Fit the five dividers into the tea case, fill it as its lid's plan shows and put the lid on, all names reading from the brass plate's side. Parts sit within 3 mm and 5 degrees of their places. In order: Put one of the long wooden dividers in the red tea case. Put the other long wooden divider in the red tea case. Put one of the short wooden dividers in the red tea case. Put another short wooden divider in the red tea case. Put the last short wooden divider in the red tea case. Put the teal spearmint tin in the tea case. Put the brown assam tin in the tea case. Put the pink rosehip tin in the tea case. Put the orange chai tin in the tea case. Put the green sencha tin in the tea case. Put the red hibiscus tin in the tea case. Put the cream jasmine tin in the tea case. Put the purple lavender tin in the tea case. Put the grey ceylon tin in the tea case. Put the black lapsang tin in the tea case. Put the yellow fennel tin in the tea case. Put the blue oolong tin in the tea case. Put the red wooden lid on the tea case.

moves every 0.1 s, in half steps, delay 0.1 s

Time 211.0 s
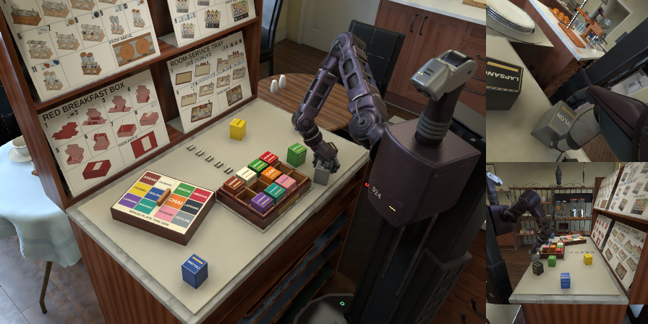C540 R578728524500600500592500460049t513508605i520570606m506570606r492534556l482533550e585630551

Rt501507500i499497500m500496499r500500499
Rt501516498i499492499m499492498r500500497l501500498
Rt502522497i499490499m499490498
Ri499490499
Rt502522497i499488499m500488498r500500498l501500498
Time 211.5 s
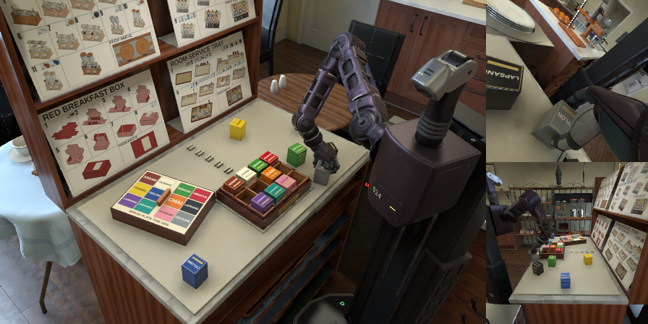C540 R578728524500600500592500460047t513509605i520569605m505569605r492534553l482533548e585630551

Rr500500498
R500496497r500500498l500500498
R499484499
R499468499t501522496r500500498l500500498
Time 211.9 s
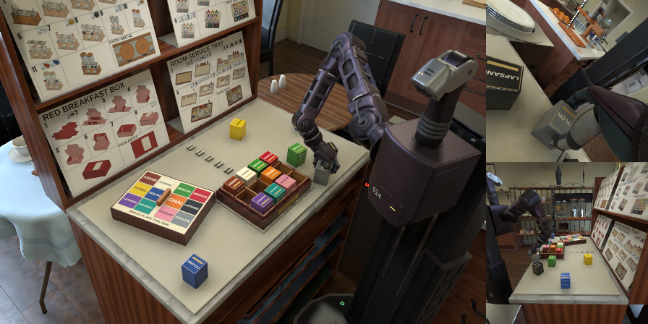C540 R578728524500600500592500460047t513509605i520568606m505568605r492534551l482533546e586629551

R500448497
R497430494
R480416488500506500500r500501498l500501499e534452478
R459416481500512500500e505442470
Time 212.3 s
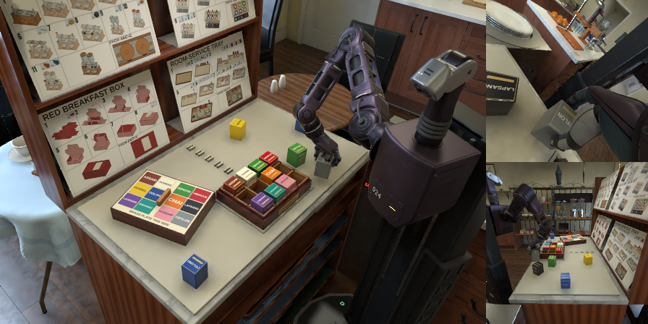C540 R577716524500600500591500459047t513509605i520568606m505568605r492534549l482533544e594621547

R433440468500522500500e466462480
R412470457499530499500e446500499
R409490457499530499500
R420500463500526500500
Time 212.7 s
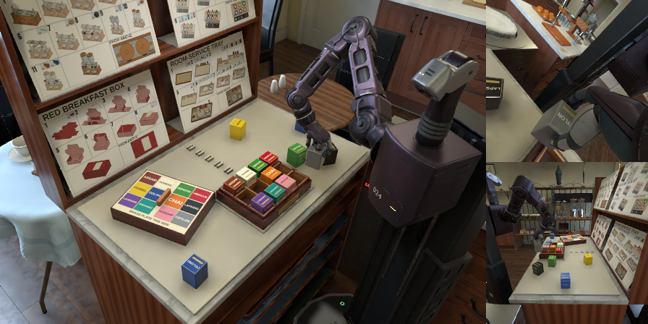C540 R563705517500600500583500445047t513509605i520568606m505568605r492534548l482534544e585618546

R442506472499520501500
R461508480499514501500
R480506488
hold
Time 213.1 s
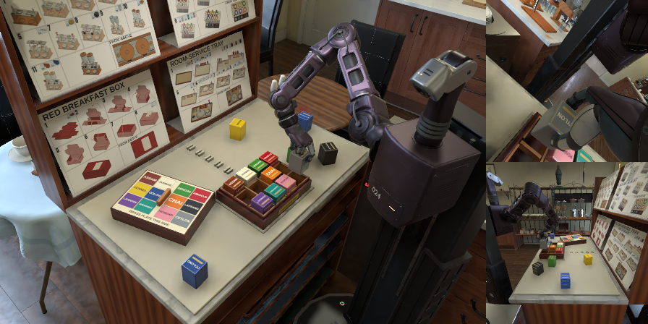C540 R552706513501600499576499435047t513509605i520568606m505568605r492534548l482534544e579623547

hold
hold
R503510497501500507500
R503520497501500513500t500522496r500501499l500501499
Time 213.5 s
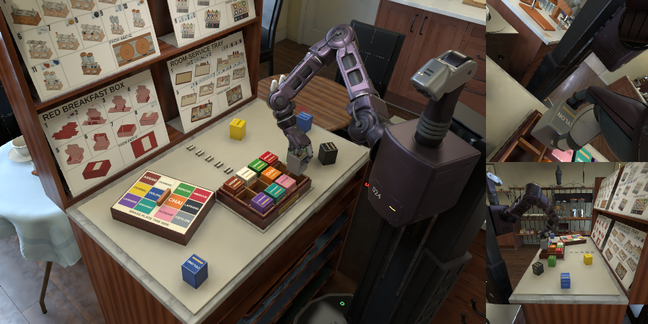C540 R552708513497600500575502434047t513509605i520568606m505568605r492534548l482534543e579623548

R503526497500500514500
R504526499498500513500
R504524499498500510500
R506520497
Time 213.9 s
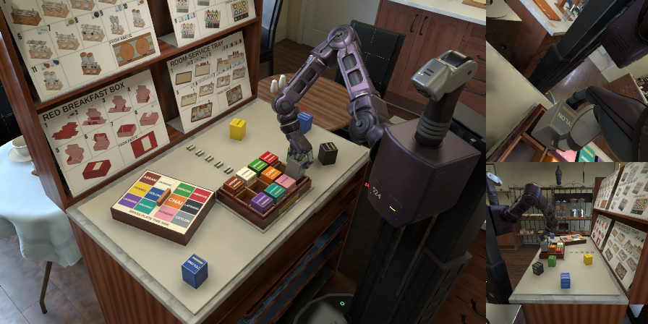C540 R552713513490599499575507434047t512509604i520568606m505568605r492535547l482535543e581624548

R509518497
R511518497
R503518497502500493500
R492520497502500487500
